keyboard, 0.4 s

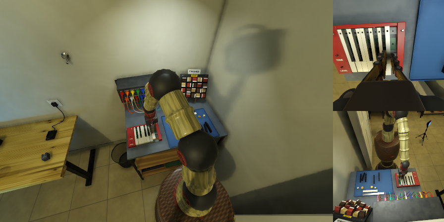R -110 888 544, 0 100 0, 97 0 26, 12. Base. Camera 963, 0 76 64, 100 0 0

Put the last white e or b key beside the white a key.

> f5 x4
